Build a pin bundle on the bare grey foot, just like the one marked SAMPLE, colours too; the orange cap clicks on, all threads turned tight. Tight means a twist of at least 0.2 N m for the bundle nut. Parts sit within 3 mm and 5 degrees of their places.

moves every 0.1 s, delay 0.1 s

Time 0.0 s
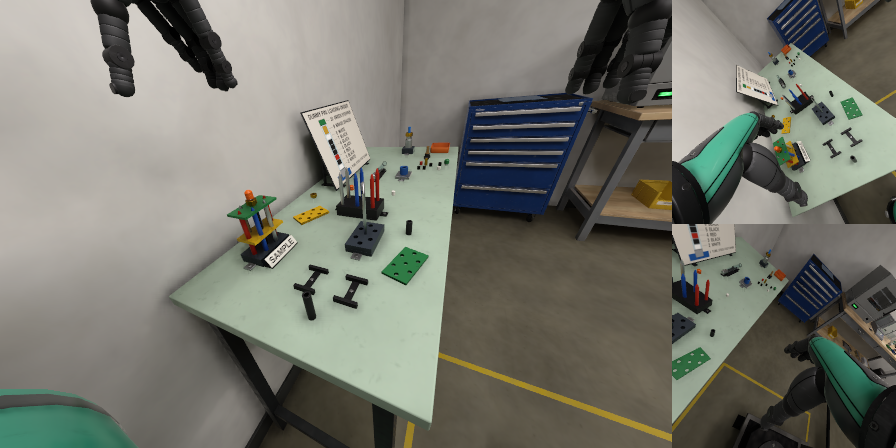C531 R567502315500600501545500590096t515488623i521606624m504606625r487607622l472604602e595495228 L457490319500600500456499410096t515512623i521394624m504394625r487393622l472396602e388492262 E526519

hold
E493500
E476501
E450503
E420505
E391507
E367508
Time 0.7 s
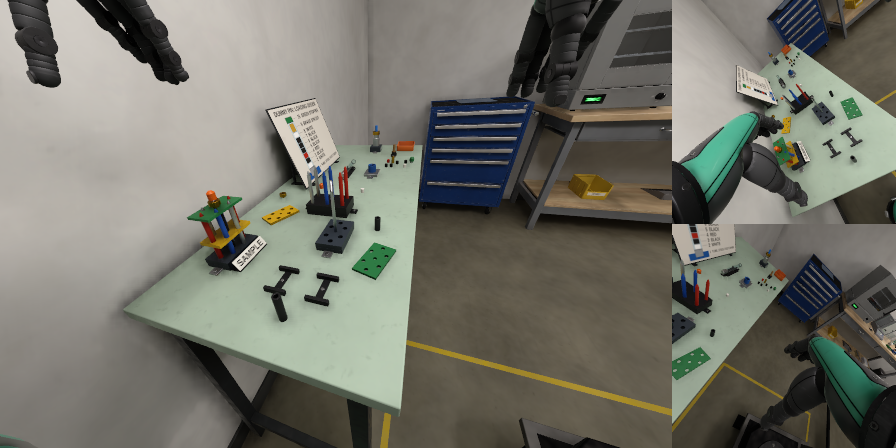C532 R551501325500600500529500596096t515488623i521606624m504606625r487607622l472604602e592495244 L442489311500600499471499404096t515512623i521394624m504394625r487393622l472396602e383491243 E517519

E348509
E336510
E331510
E333510
E342510
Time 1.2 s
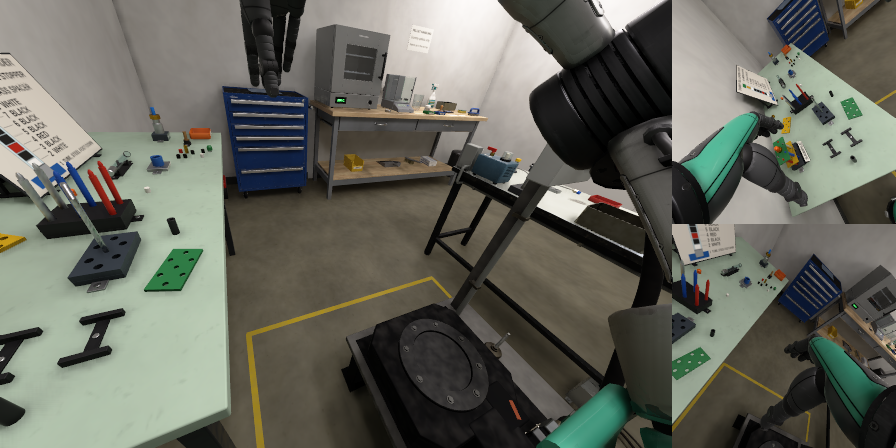C534 R463501334499600500454500589096t515488623i521606624m504606625r487607622l472604602e550495305 L394489248500600499546499411096t515512623i521394624m504394625r487393622l472396602e400491159 E471522

E357509
E379508
E406506
E437504
hold
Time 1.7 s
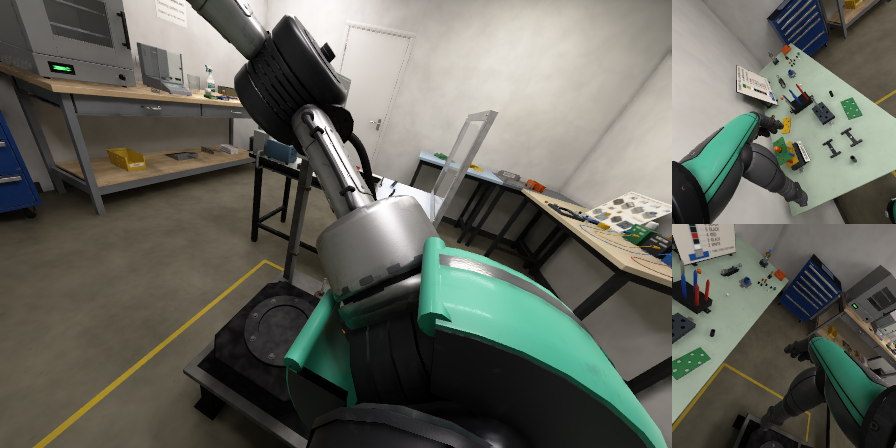C528 R397504282500600500406500534096t515488623i521606624m504606625r487607622l472604602e480498319 L404492172501600500594499466096t515512623i521394624m504394625r487393622l472396602e469494110 E429525

hold
hold
hold
hold
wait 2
B498500500
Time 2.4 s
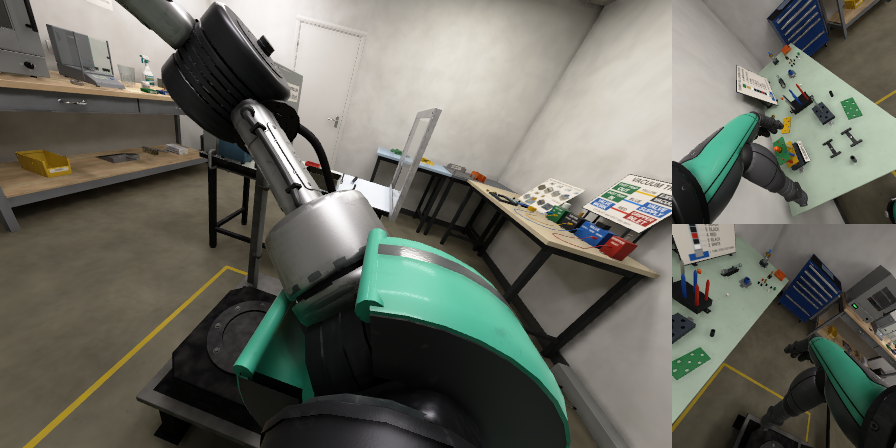C527 R391505270500600500403500523096t515488623i521606624m504606625r487607622l472604602e469498316 L411492162501600500597499478096t515512623i521394624m504394625r487393622l472396602e483494108 E422525

B492500500
B482500500
B472500500
B463500500
R505497499 L505498499 B455500500
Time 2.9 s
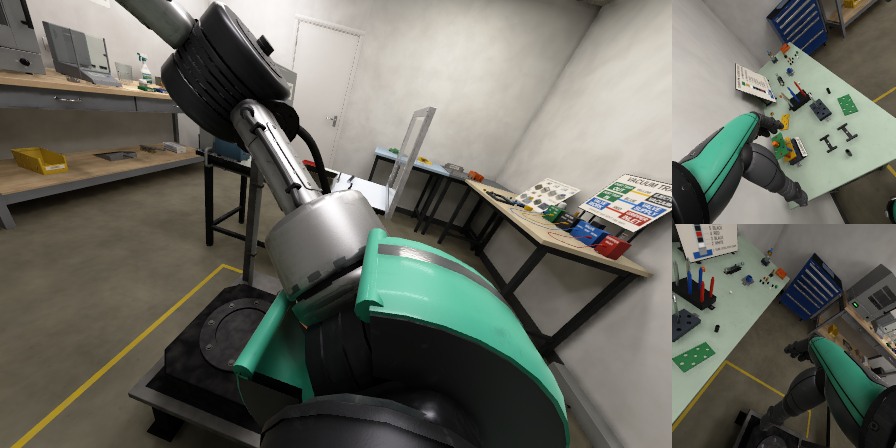C527 R391505269500600500403500523096t515488623i521606624m504606625r487607622l472604602e468498317 L411493162501600500597499478096t515512623i521394624m504394625r487393622l472396602e482494108 E422525

B447500500
B441500500
B436500500
B432500500
B430500500
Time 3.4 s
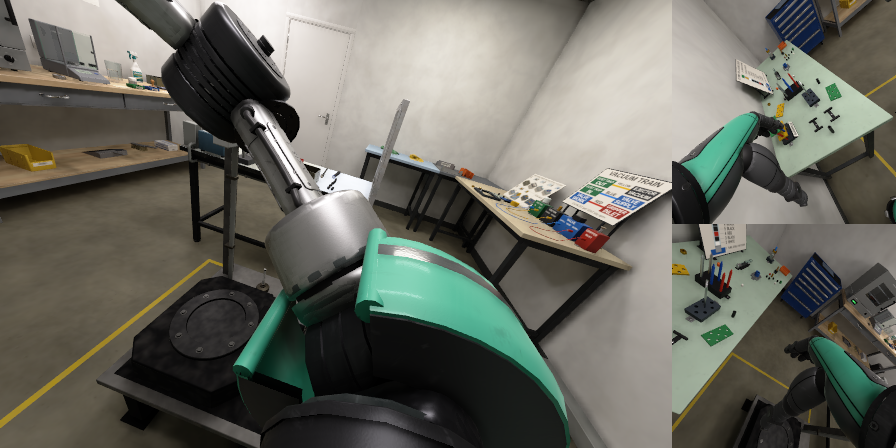C527 R391505269500600500403500523096t515488623i521606624m504606625r487607622l472604602e466498317 L411493162501600500597499478096t515512623i521394624m504394625r487393622l472396602e480494109 E422525

B430500500
B431500500
B434500501
B439500501
B444500500
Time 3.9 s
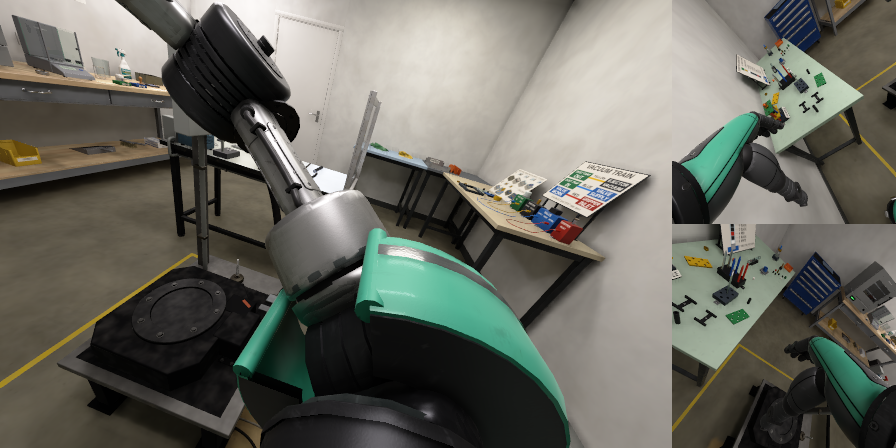C527 R391505270499600500403499523096t515488623i521606624m504606625r487607622l472604602e468498317 L411492162500600500597500478096t515512623i521394624m504394625r487393622l472396602e483494108 E422525

B451500500
B459500500
B468500500
B477500500
B488500500
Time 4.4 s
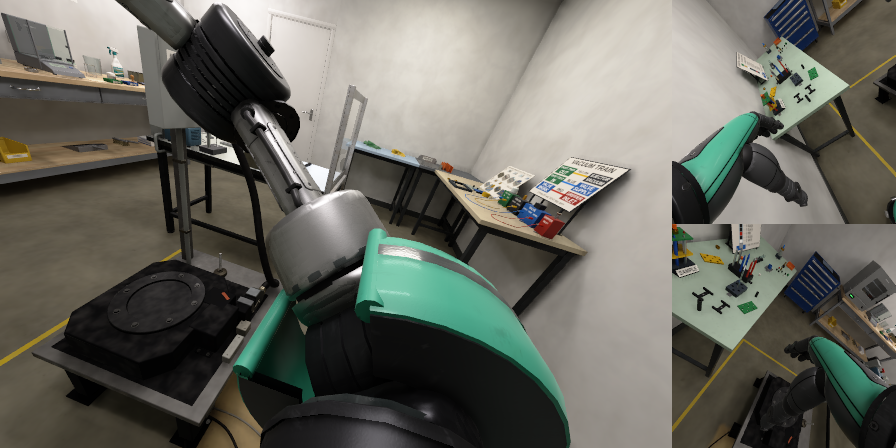C527 R391504270499600500403499523096t515488623i521606624m504606625r487607622l472604602e467498317 L411492162500600500597500478096t515512623i521394624m504394625r487393622l472396602e481495108 E422525

B496500498
B499498493
B498497486
B496495478
B495493469
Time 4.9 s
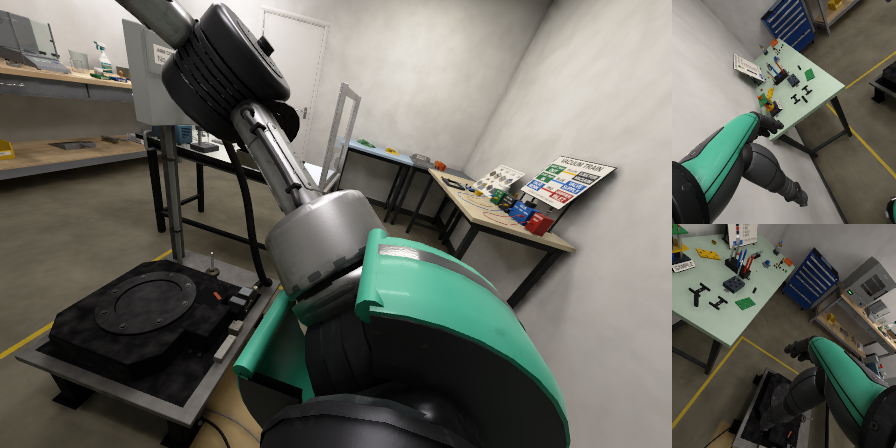C527 R391505270500600500403500523096t515488623i521606624m504606625r487607622l472604602e468498316 L411493162501600500597499478096t515512623i521394624m504394625r487393622l472396602e484494107 E422525

B493492462
B492491455
B491489448
B490488442
B488487436
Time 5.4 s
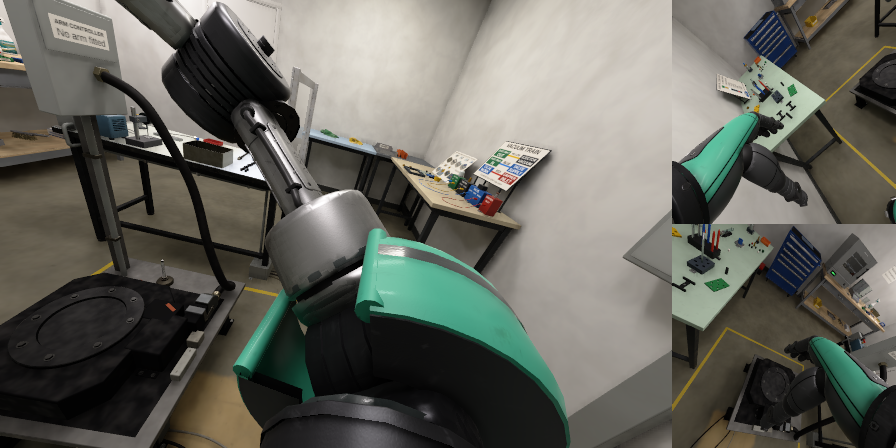C527 R391505269500600500403500523096t515488623i521606624m504606625r487607622l472604602e466498315 L411493162501600500597499478096t515512623i521394624m504394625r487393622l472396602e485494107 E422525

B487485431
B487484427
B486484423
R500500500 B485484420
B484483418
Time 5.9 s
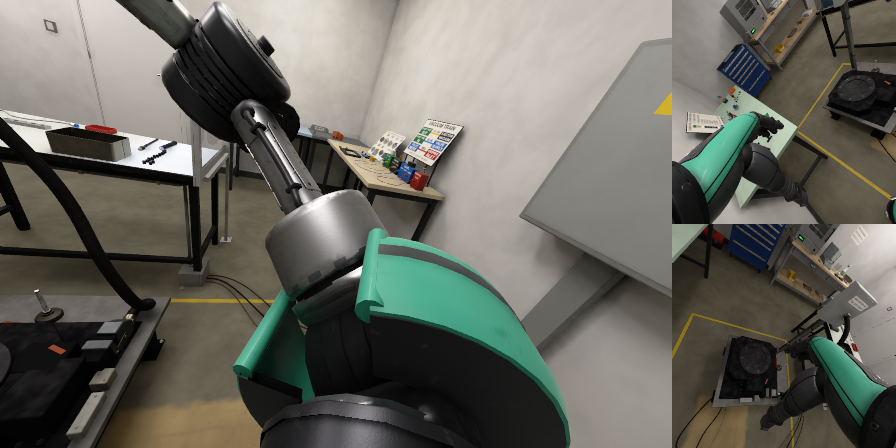C527 R391505270500600500403500523096t515488623i521606624m504606625r487607622l472604602e465498314 L411493162501600500597499477096t515512623i521394624m504394625r487393622l472396602e486494106 E422525

B484483416
B484483415
B484483415
B484482415
B484483417
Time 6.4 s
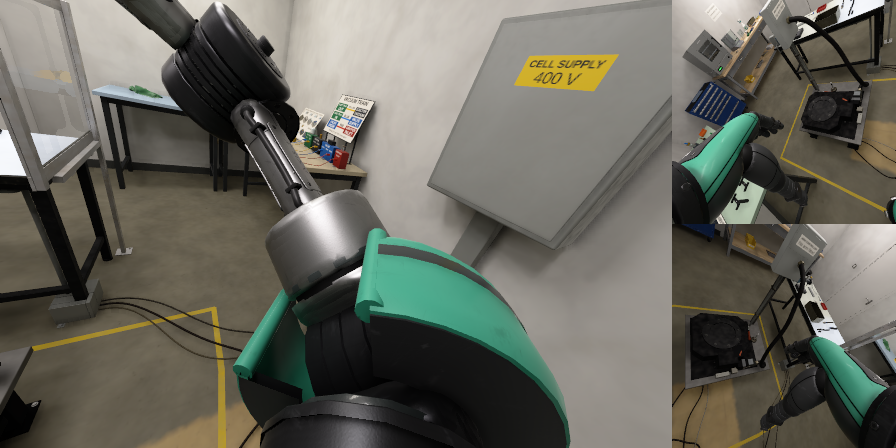C527 R391505270500600500403500523096t515488623i521606624m504606625r487607622l472604602e465498314 L411493162501600500597499477096t515512623i521394624m504394625r487393622l472396602e486494106 E422525

B485484419
B486484422
B486484426
B487485431
B488487435
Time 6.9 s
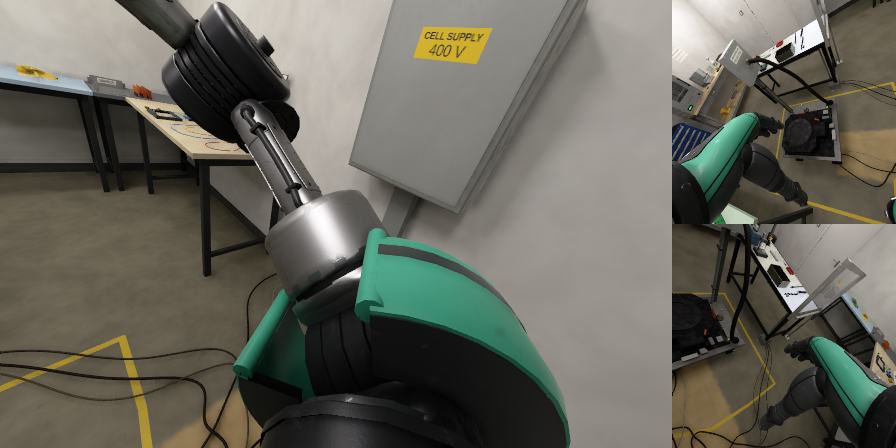C527 R391505269500600500403500523096t515488623i521606624m504606625r487607622l472604602e469498316 L411492162501600500597499477096t515512623i521394624m504394625r487393622l472396602e483494108 E422525

B489488441
B490489447
B492490454
B493492460
B494493468
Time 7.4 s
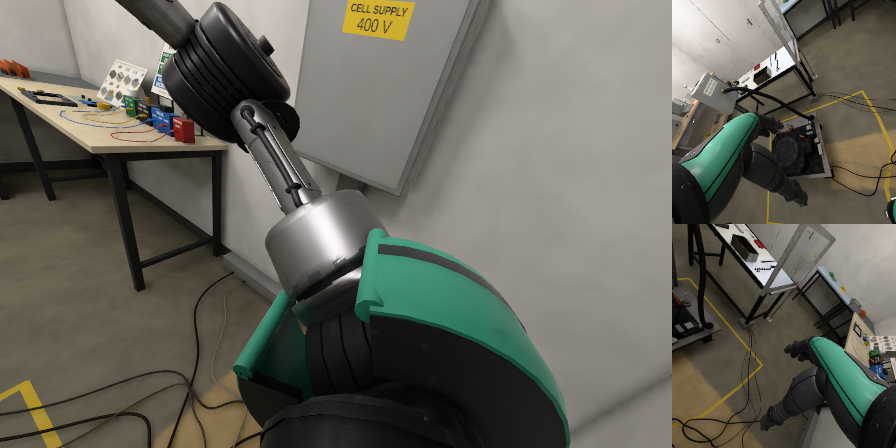C527 R391505270500600499403500523096t515488623i521606624m504606625r487607622l472604602e469498316 L411492162501600500597499477096t515512623i521394624m504394625r487393622l472396602e483494108 E422525

B496495476
B497496484
B499498491
hold
hold
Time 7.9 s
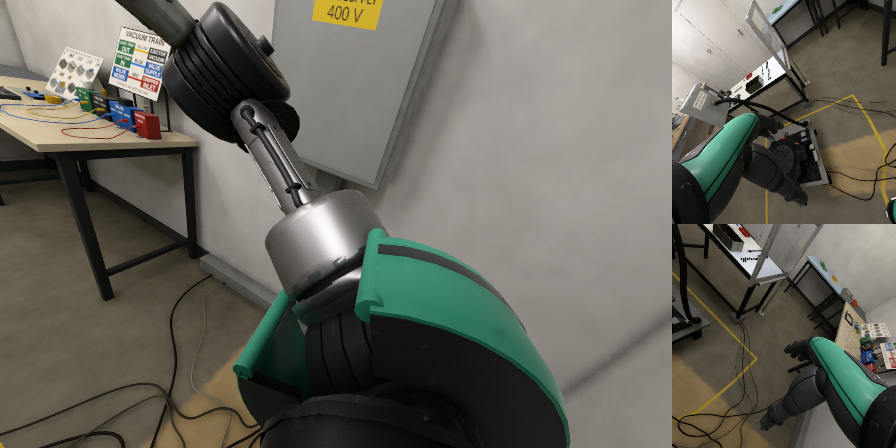C527 R391505270499600500403500523096t515488623i521606624m504606625r487607622l472604602e469498316 L411492162501600500597499477096t515512623i521394624m504394625r487393622l472396602e483494108 E422525

hold
hold
hold
hold
hold
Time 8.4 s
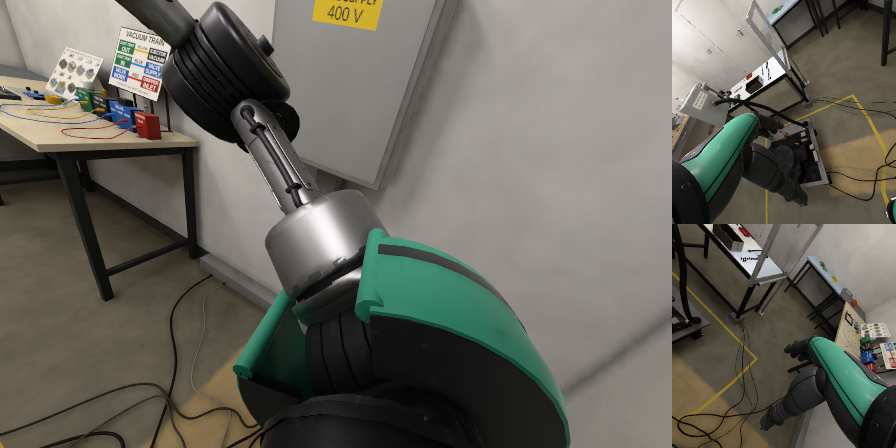C527 R391505269500600500403500523096t515488623i521606624m504606625r487607622l472604602e469498316 L411492162501600500597499478096t515512623i521394624m504394625r487393622l472396602e483494108 E422525

E502500
E516498
E542494
E575490
E606486
E632483
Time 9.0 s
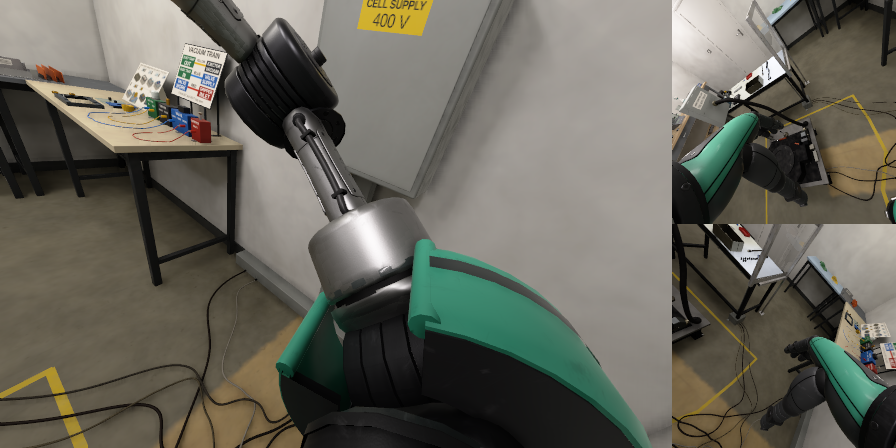C528 R402504289500600500409500542096t515488623i521606624m504606625r487607622l472604602e488498320 L401492180501600500591499459096t515512623i521394624m504394625r487393622l472396602e460494113 E433524

E649481
E656480
E653481
E639482
E617485
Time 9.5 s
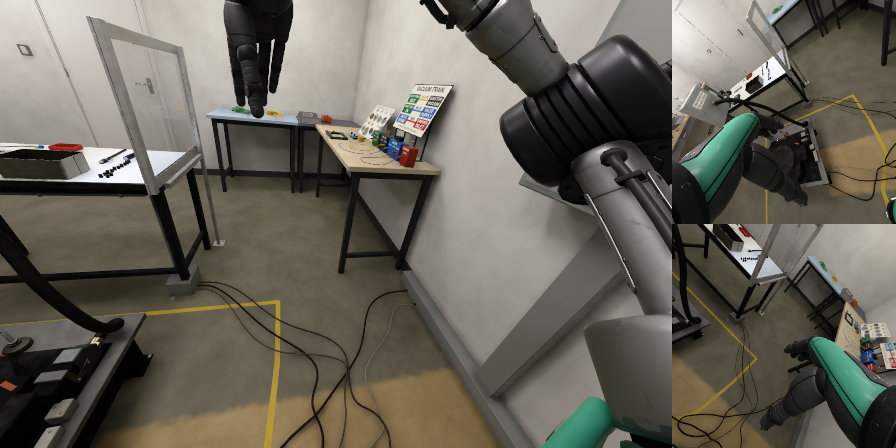C530 R477503336500600500465500594096t515488623i521606624m504606625r487607622l472604602e559496297 L398490259500600499535499406096t515512623i521394624m504394625r487393622l472396602e393492170 E478518

E586489
E551494
hold
hold
hold
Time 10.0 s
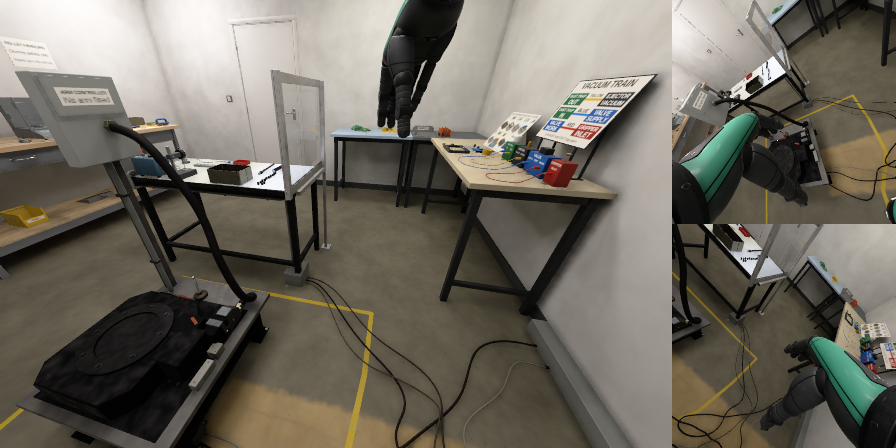C529 R519503335500600500501500600096t515488623i521606624m504606625r487607622l472604602e582497269 L418491291500600499500499400096t515512623i521394624m504394625r487393622l472396602e382493209 E500515

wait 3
R500499499 L500499499
R500494499e499497500 L500495498e500496498
R500486498501500500500e498491499 L500487497501500500500e500488496
R500478497e498483496 L500480497e501478494
R500474496e496479495 L500475497e502472493
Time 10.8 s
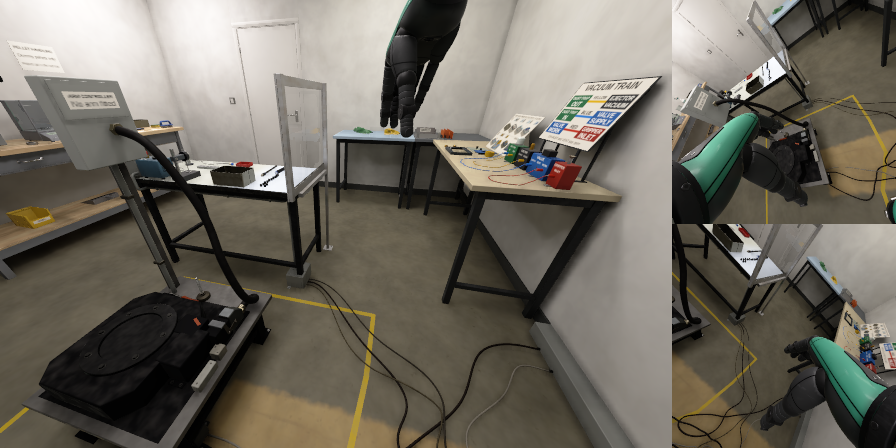C528 R519503336500600501501499600096t515488623i521606624m504606625r487607622l472604602e582497269 L419491292500600500499500400096t515512623i521394624m504394625r487393622l472396602e382493210 E500515

R500472498e495477495 L500473498e503470494
R500476500e495478495 L500475500e503471495
R500479501e497479495 L500478501e502474495
R500481501e497480495 L500480501e501476495
R500481501e497480495 L500480501e501476496
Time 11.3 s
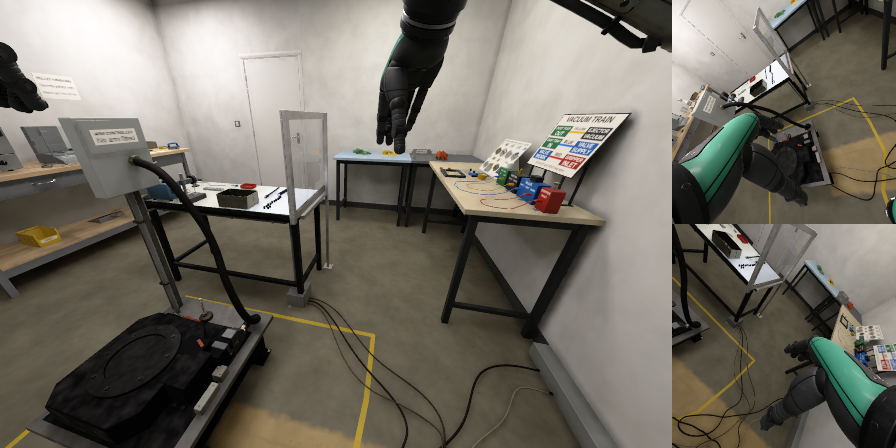C524 R519504342500600501501499600096t515488623i521606624m504606625r487607622l472604602e579501274 L419492298500600500499500400096t515512623i521394624m504394625r487393622l472396602e383493214 E500515

R500481500e498480495 L500480500e501476496
R500481500e498480496 L500481500e500477496
R500480501e497479496 L500481501e501476497
R500481501e497480496 L500481502e501476497
R500482502e497481497 L500481502e501476498
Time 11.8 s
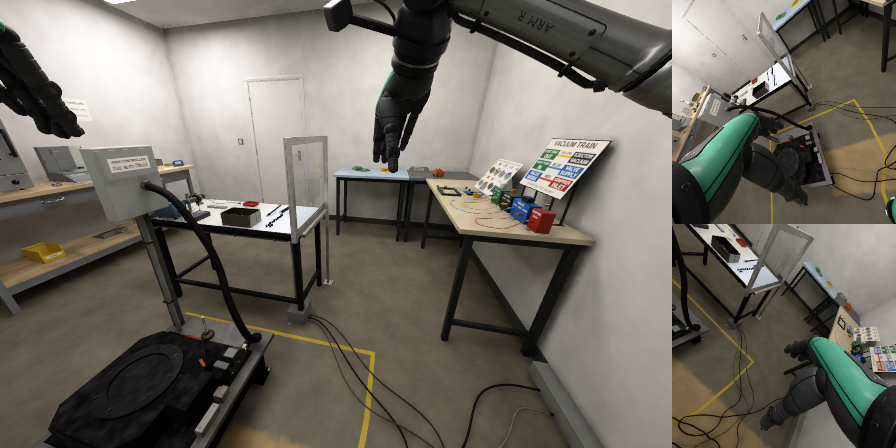C521 R519507348500600501501499600096t515488623i521606624m504606625r487607622l472604602e577503278 L419495304500600500499500400096t515512623i521394624m504394625r487393622l472396602e384494218 E500515

R500486502e499482497 L501485501e499478498
R500492502499500500500e500487498 L501491501500500500500e498484499
L500498502499500500500
R500501501
hold
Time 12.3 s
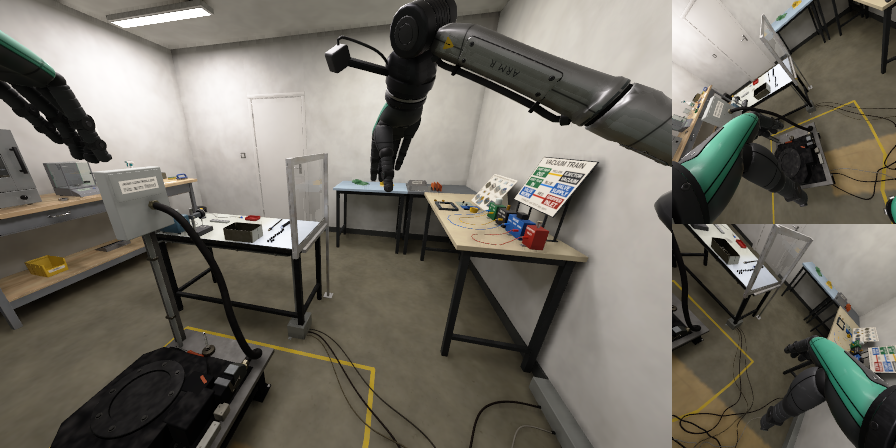C519 R519512353500600500501500600096t515488623i521606624m504606625r487607622l472604602e577506281 L419500309500600499499499400096t515512623i521394624m504394625r487393622l472396602e384495221 E500515

hold
hold
L500498498
L496499498501499499500
L488500499501498498500
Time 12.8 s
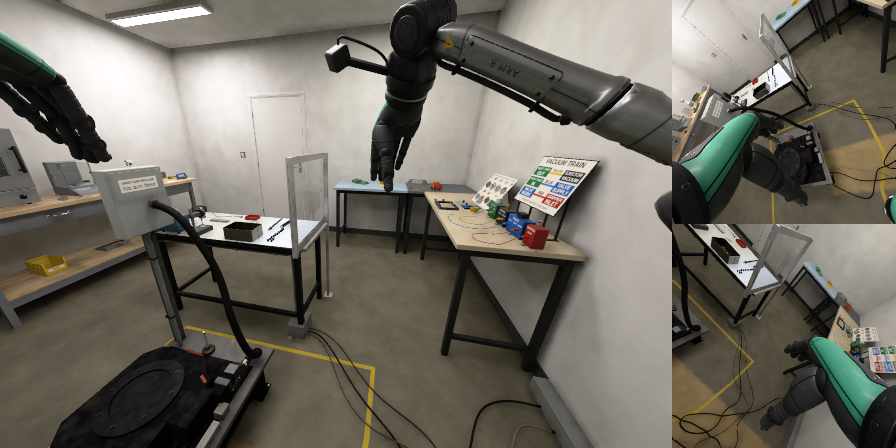C519 R519512353500600500501500600096t515488623i521606624m504606625r487607622l472604602e577506281 L419500309500600499499499400096t515512623i521394624m504394625r487393622l472396602e384495221 E500515

L478502499502496496500
L470504499502494494500e489516492
L462508498502493493500e487521491
L458512498502492492500e485527492
L457519500502492490500e483534495
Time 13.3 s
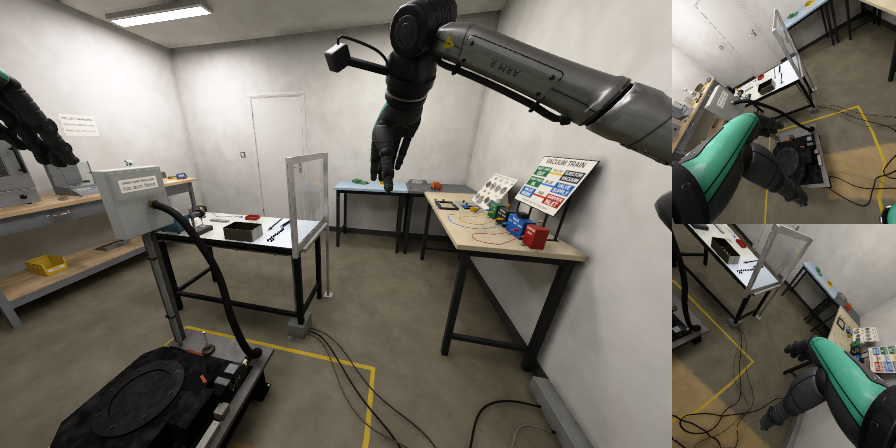C519 R519512353500600500501500600096t515488623i521606624m504606625r487607622l472604602e577506281 L404503309510599503509502400096t515512623i521394624m504394625r487393622l472396602e377506217 E500515

L458525503501493489500e483539499
L463532508500495488500e484543505
L472539513499496488500e486545512
L484543520499499489500e489546519
L499543527498502491500e494543527
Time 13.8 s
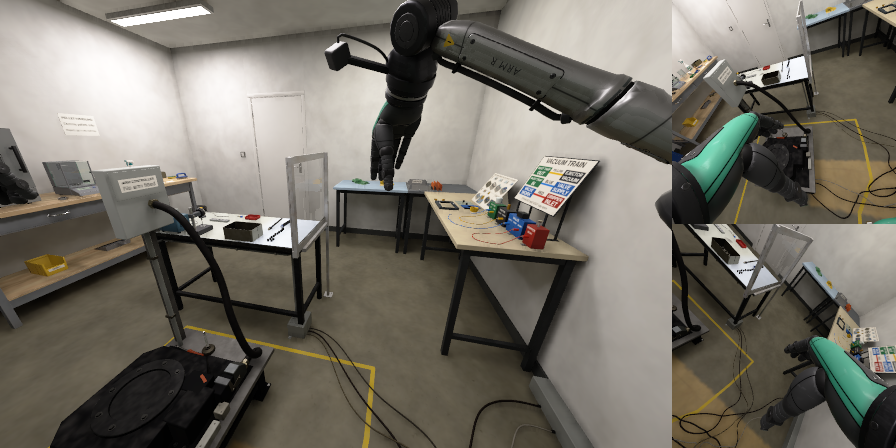C519 R519512353500600500501500600096t515488623i521606624m504606625r487607622l472604602e577506281 L387517312529595506520500402096t515512623i521394624m504394625r487393622l472396602e370524220 E500515

Re500502500 L514541534497505493500e499538536
L529538538497507495500e504534544
L544527541499510498500e509526548
L554522540498511501500e514517550
L562513537500512505500e519509552
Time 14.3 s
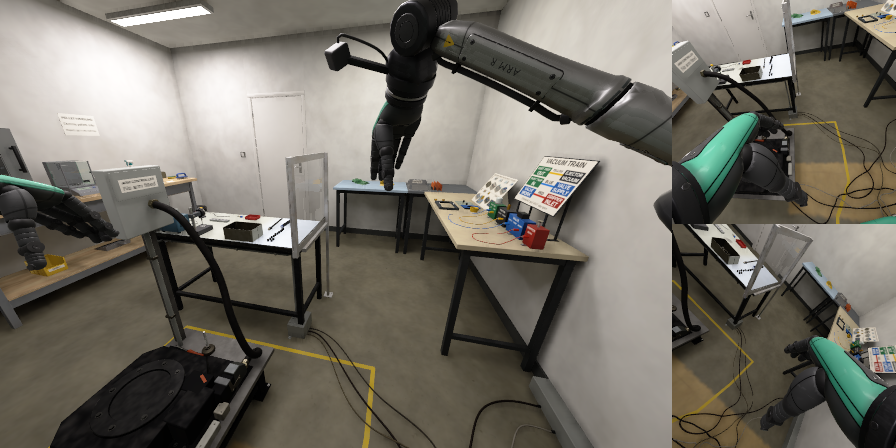C519 R519512353500600500501500600096t515488623i521606624m504606625r487607622l472604602e577506281 L397537330541591498509494401096t515512623i521394624m504394625r487393622l472396602e371543240 E500515

L568505533501513508500e522499549
L569499528502512510500e524491545
L566495522503511511500e525485540
L561492516504510512500e526484535
L555490511505509513500e525482529
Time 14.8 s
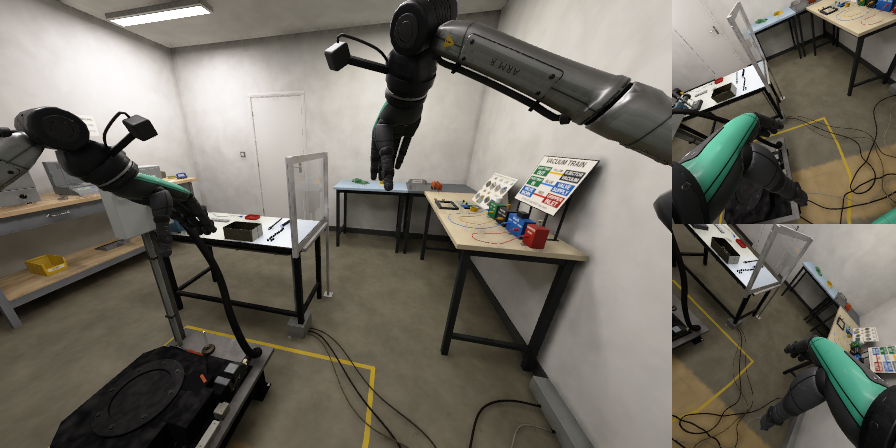C519 R519512353500600500501500600096t515488623i521606624m504606625r487607622l472604602e576506281 L431540346525596491487495401096t515512623i521394624m504394625r487393622l472396602e383542265 E500515

L547491507506507512500e522483522
L539491504505506511500e520483518
L530492502504505509500e515485512
L521496501503503507500e511490508
L512495501503501504500e507492504
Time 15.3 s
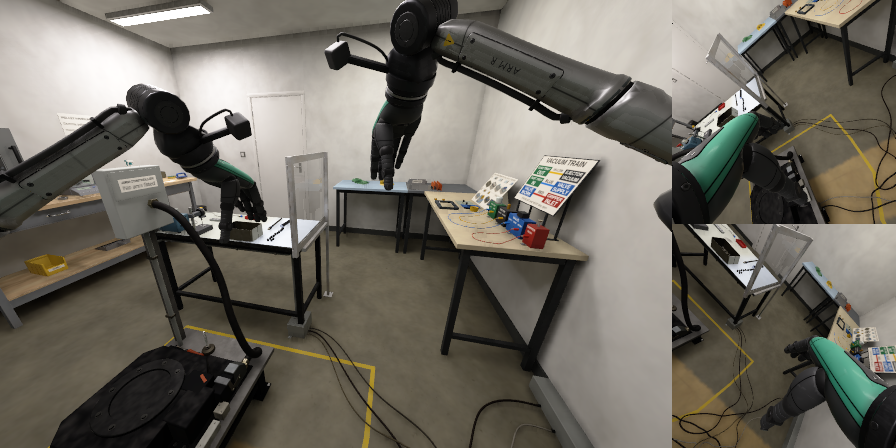C520 R519511353500600500501500600096t515488623i521606624m504606625r487607622l472604602e576506281 L455535350502600498474499403096t515512623i521394624m504394625r487393622l472396602e396531278 E500515

hold
L501500499
hold
hold
hold
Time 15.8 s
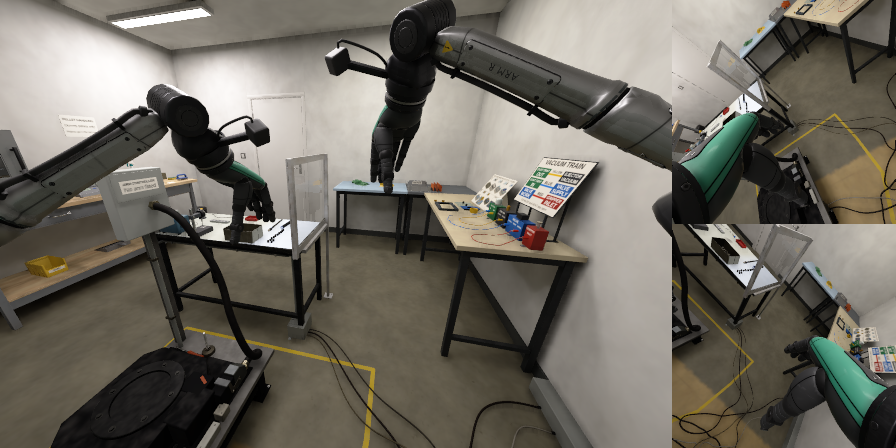C519 R519513353500600500501500600096t515488623i521606624m504606625r487607622l472604602e577507281 L457536351500600500474500403096t515512623i521394624m504394625r487393622l472396602e397532279 E500515

hold
hold
L500498499
hold
hold
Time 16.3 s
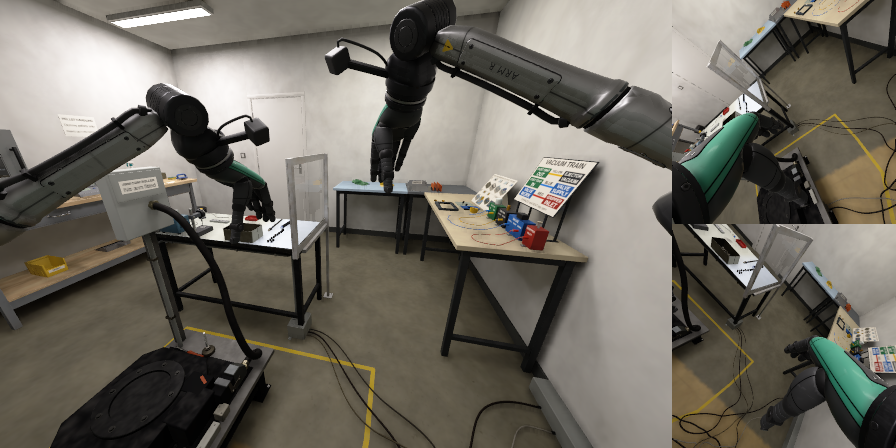C519 R519513353500600500501500600096t515488623i521606624m504606625r487607622l472604602e577507281 L457536350500600500474500403096t515512623i521394624m504394625r487393622l472396602e397531279 E500515

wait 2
B501500499
B503500498
L500500500 B506501498
B508501497
B510501495
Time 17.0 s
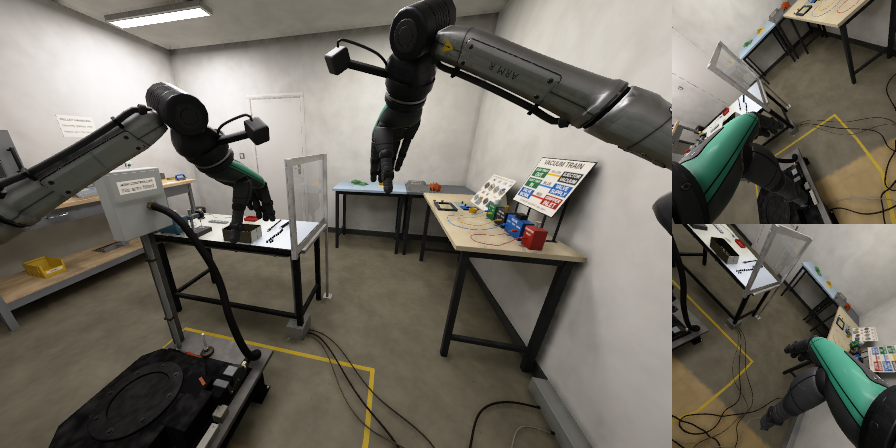C519 R519513353500600500501500600096t515488623i521606624m504606625r487607622l472604602e577507282 L457535350500600500474500404096t515512623i521394624m504394625r487393622l472396602e397531280 E500515

B512501494
B514501494
B516501493
B518501492
B520502491
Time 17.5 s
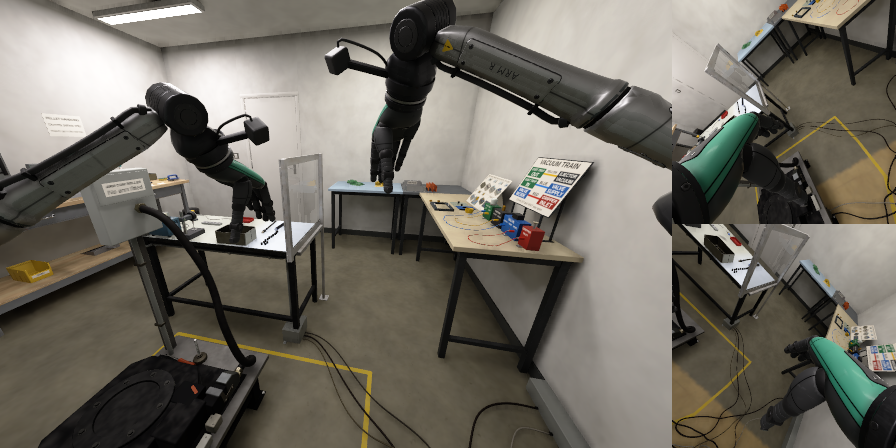C519 R519513353500600500501500600096t515488623i521606624m504606625r487607622l472604602e577507281 L457535350500600500474500403096t515512623i521394624m504394625r487393622l472396602e397531279 E500515

B522502491
B523502490
B525502489
B527502488
B529502487
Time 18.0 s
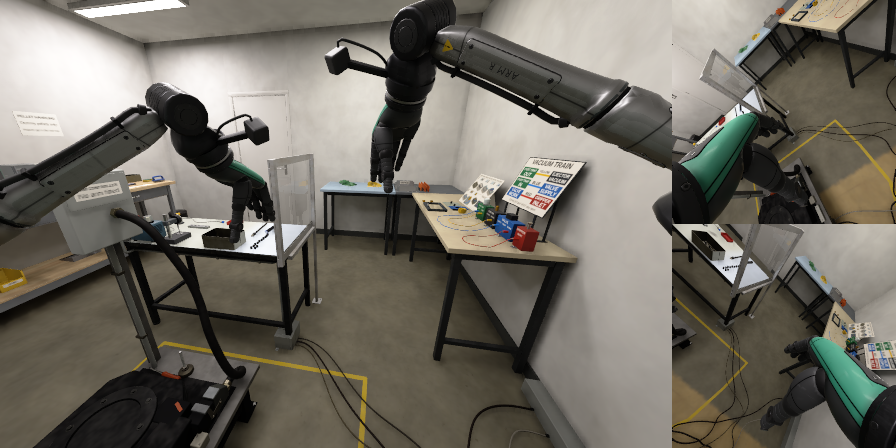C519 R519513353500600500501500600096t515488623i521606624m504606625r487607622l472604602e577507281 L457535350500600500474500403096t515512623i521394624m504394625r487393622l472396602e397531279 E500515

B530502486
B532503486
B533503486
B534503485
B535503484
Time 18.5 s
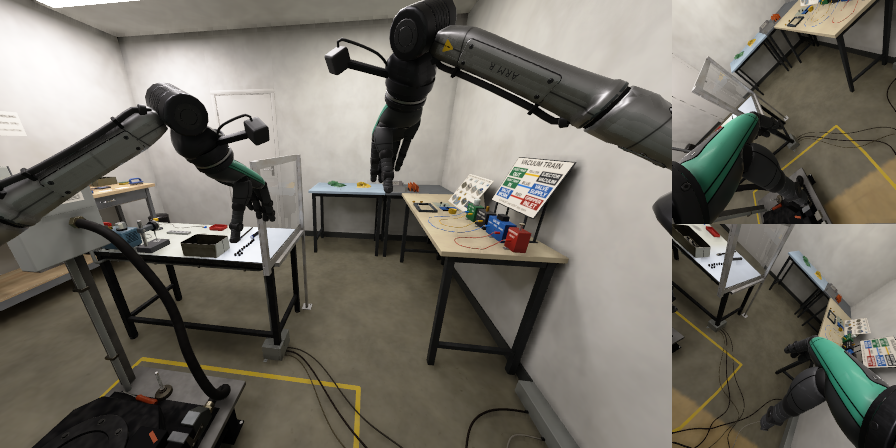C519 R519513353500600500501500600096t515488623i521606624m504606625r487607622l472604602e577507282 L457535350500600500474500403096t515512623i521394624m504394625r487393622l472396602e397531281 E500515

B537503483
B538503483
B539503483
B540503483
B541503482
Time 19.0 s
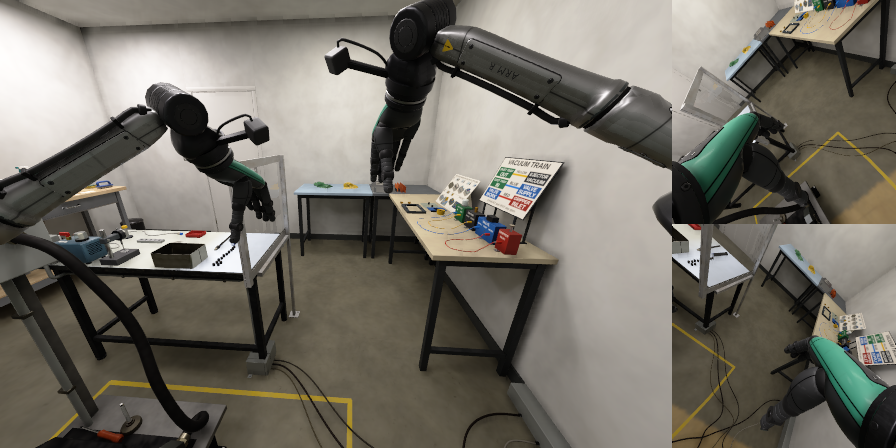C519 R519513353500600500501500600096t515488623i521606624m504606625r487607622l472604602e577507281 L457535350500600500474500403096t515512623i521394624m504394625r487393622l472396602e397531279 E500515

B541503482
B542503481
B543503481
B543503481
B543503481
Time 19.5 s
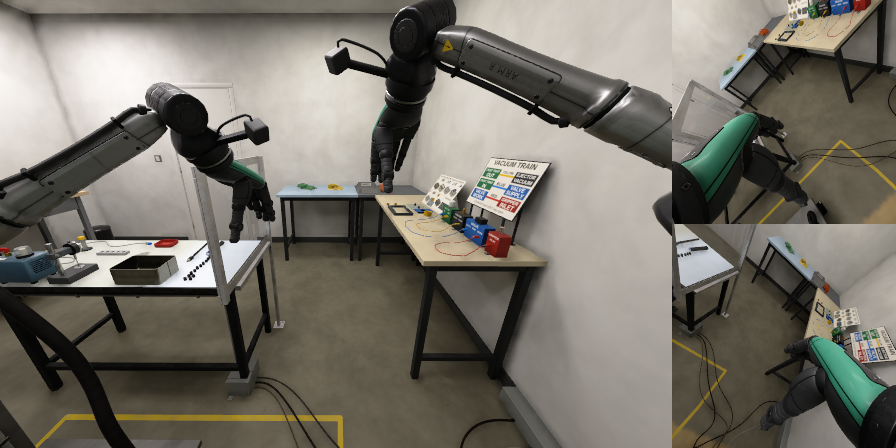C519 R519513353500600500501500600096t515488623i521606624m504606625r487607622l472604602e577507281 L457535350500600500474500403096t515512623i521394624m504394625r487393622l472396602e397531279 E500515

B543503481
B543503481
B543503481
B544503481
B543503481
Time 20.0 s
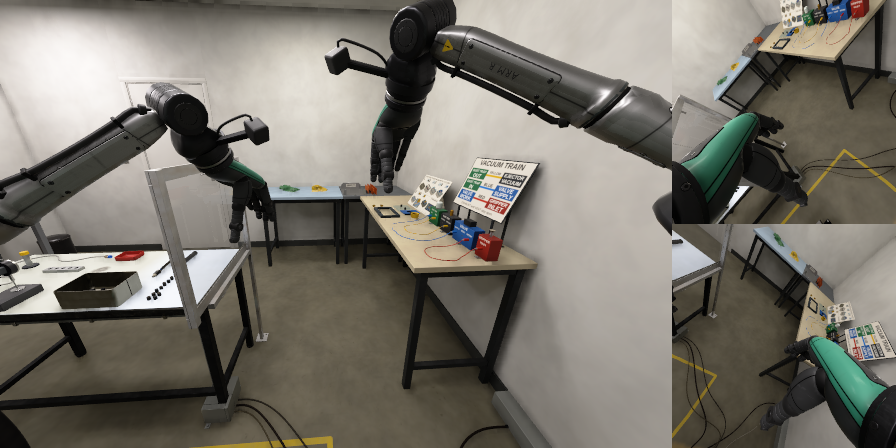C519 R519513353500600500501500600096t515488623i521606624m504606625r487607622l472604602e577507283 L457535350500600500474500403096t515512623i521394624m504394625r487393622l472396602e397531282 E500515

B543504481
B542504481
B542503481
B541503482
B540503482
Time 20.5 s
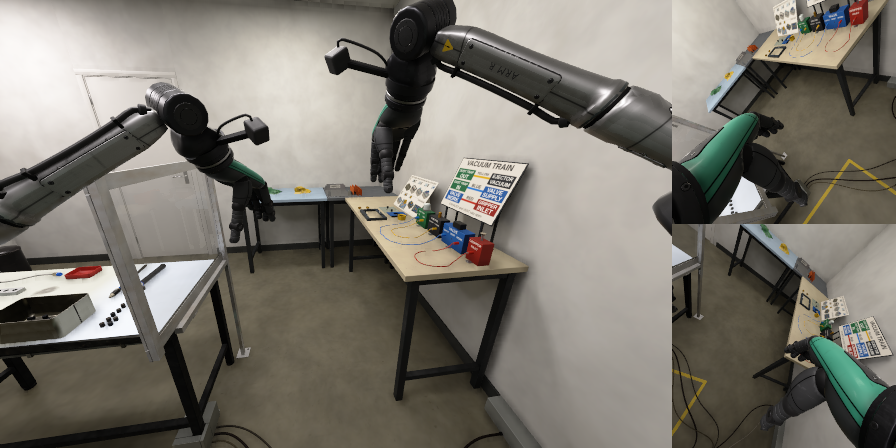C519 R519513353500600500501500600096t515488623i521606624m504606625r487607622l472604602e577507281 L457536350500600500474500403096t515512623i521394624m504394625r487393622l472396602e397531279 E500515

B539503482
B539503483
B538503484
B537502484
B535503484
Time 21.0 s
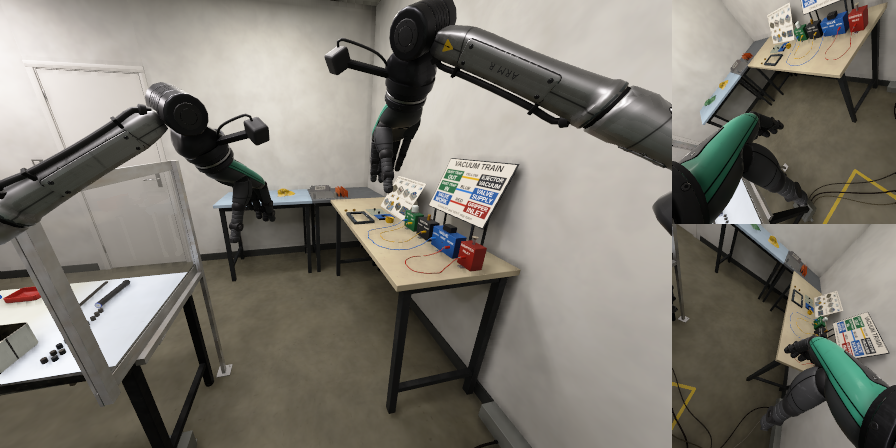C519 R519513353500600500501500600096t515488623i521606624m504606625r487607622l472604602e577507281 L457536350500600500474500403096t515512623i521394624m504394625r487393622l472396602e397531279 E500515

B534503485
B532502485
B531502486
B530503487
B529502488
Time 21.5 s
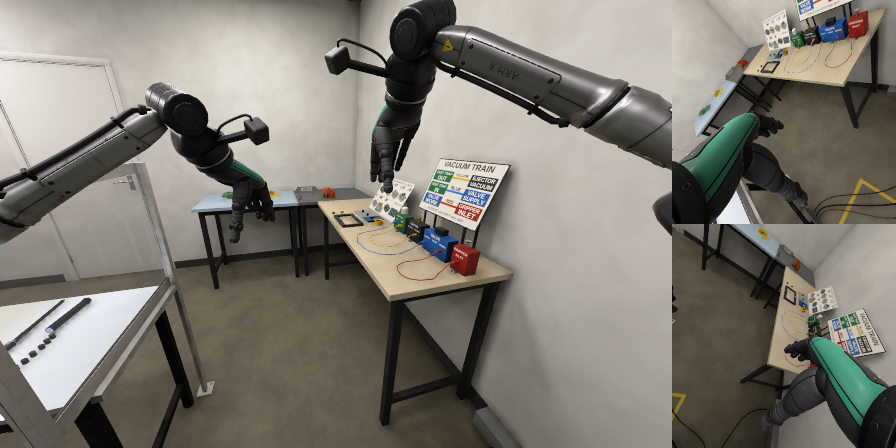C519 R519513353500600500501500600096t515488623i521606624m504606625r487607622l472604602e577507281 L457536350500600500474500403096t515512623i521394624m504394625r487393622l472396602e397531279 E500515

B526502488
B524502489
B523502490
B521502491
B519502491
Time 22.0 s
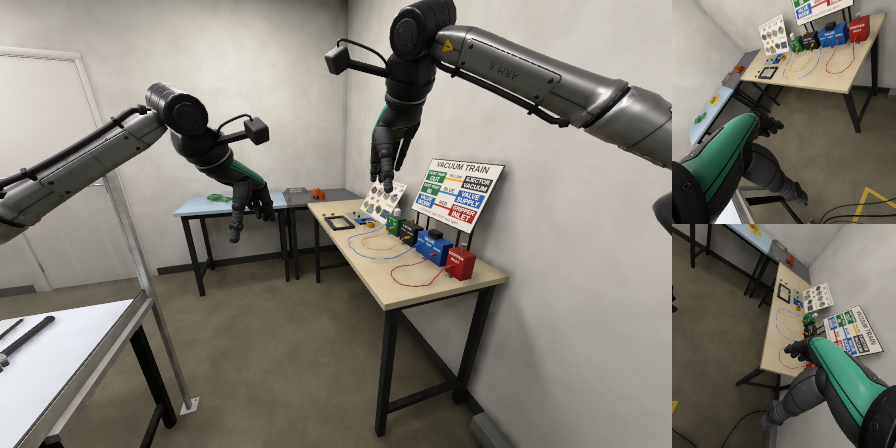C519 R519513353500600500501500600096t515488623i521606624m504606625r487607622l472604602e577507281 L457535350500600500474500403096t515512623i521394624m504394625r487393622l472396602e397531279 E500515

B517501492
B516501493
B514501494
B511501495
B509501496
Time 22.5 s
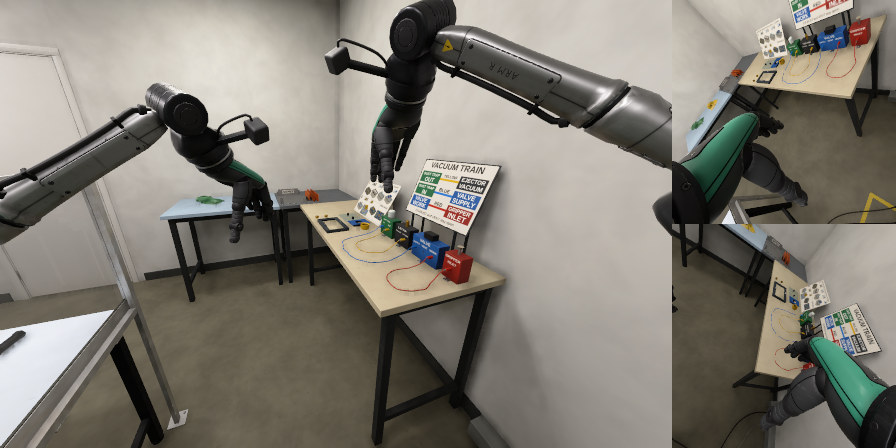C519 R519513353500600500501500600096t515488623i521606624m504606625r487607622l472604602e577507281 L457536350500600500474500403096t515512623i521394624m504394625r487393622l472396602e397531279 E500515

B507501497
B505501498
hold
hold
B501500500
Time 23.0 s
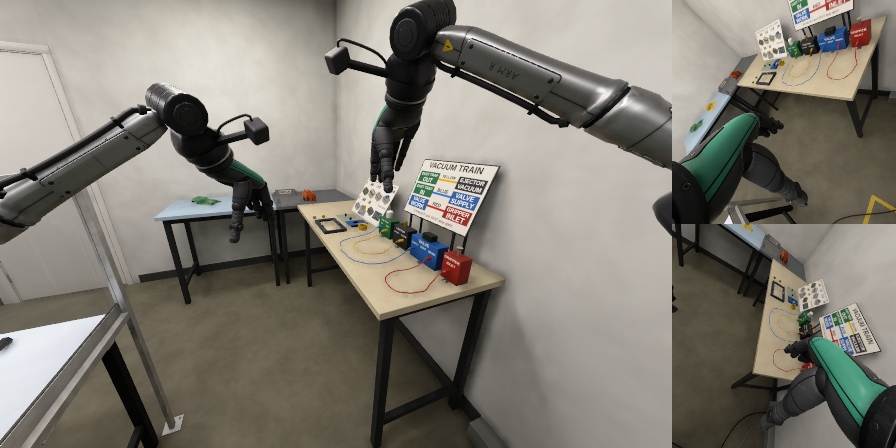C519 R519513353500600500501500600096t515488623i521606624m504606625r487607622l472604602e577507280 L457536350500600500474500403096t515512623i521394624m504394625r487393622l472396602e397531278 E500515

B503501500
B505501500
B506502500
B508503500
B510504500
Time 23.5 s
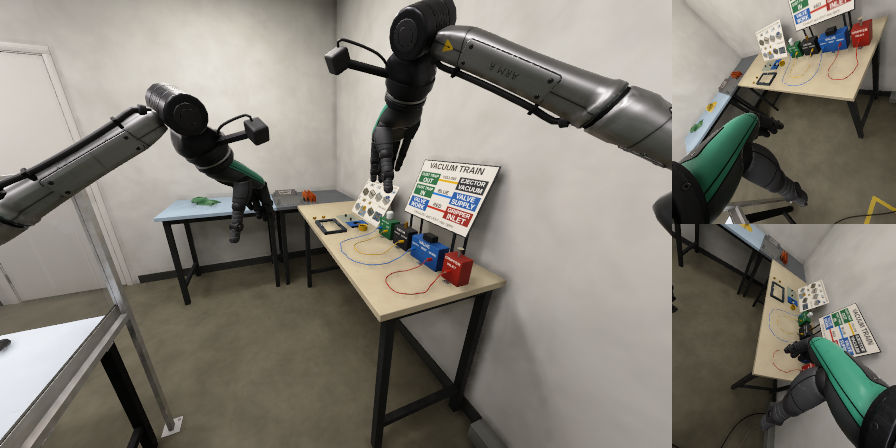C519 R519513353500600500501500600096t515488623i521606624m504606625r487607622l472604602e577507281 L457535350500600500474500403096t515512623i521394624m504394625r487393622l472396602e397531279 E500515

B511504500
B512505500
B514505500
B516506500
B518506500
